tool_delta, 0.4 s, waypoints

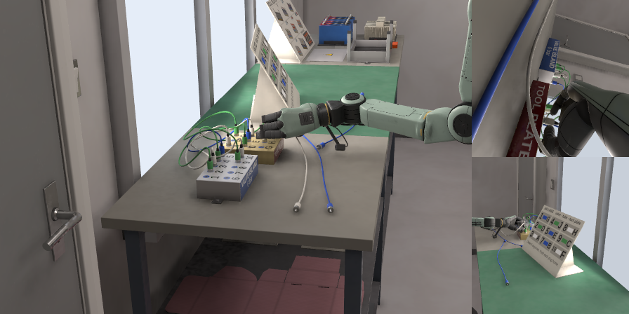R 51 613 1804, -80 34 49, -58 -22 -79, 13, tips 21 33 128, 23 78 130, 8 52 85, -13 49 76. Base. Camera 673, -1 35 94, 100 4 0

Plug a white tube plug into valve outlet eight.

R499500498500500500495t501504500i499499500m500500504r500500503 B500500500
